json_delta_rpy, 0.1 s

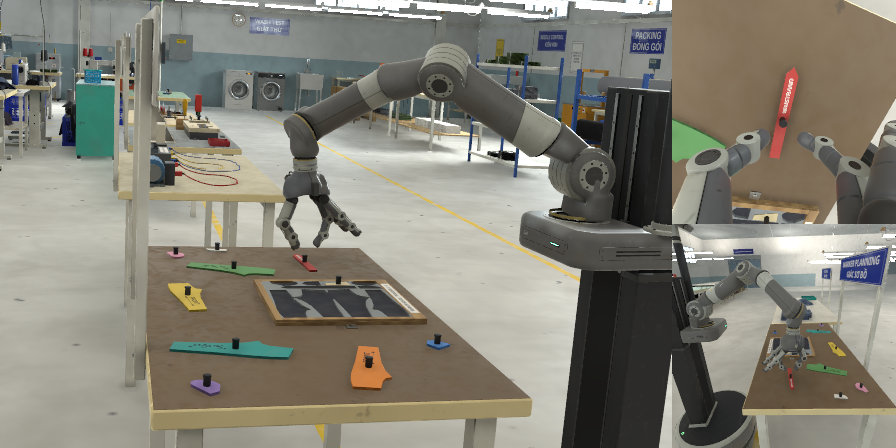R 592 -355 64, -8 -1 -100, -99 -15 8, 36, tips 0 -31 176, 30 125 157, 0 29 178, -30 125 157. Base. Camera 1218 1760 524, -31 -93 -19, -95 30 6

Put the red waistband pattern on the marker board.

{"arm": {"position": {"x": -0.2, "y": -1.5, "z": -1.2}, "rotation": {"roll": 0.1, "pitch": -0.2, "yaw": -0.2}}}
